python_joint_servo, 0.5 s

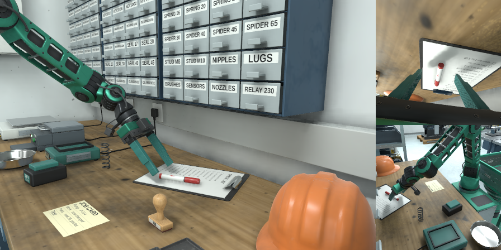R joints -43 28 -24 107 35 35 -121, 864 -24 48, 31 -55 -77, 87 50 0, 89. Camera 385 -789 347, 60 78 -18, 79 -61 0
arm.servo_j([-0.748, 0.495, -0.412, 1.870, 0.613, 0.604, -2.106])
arm.gripper.move(0.089)

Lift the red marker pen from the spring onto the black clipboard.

arm.servo_j([-0.884, 0.399, -0.409, 1.880, 0.747, 0.718, -2.143])
arm.gripper.move(0.128)
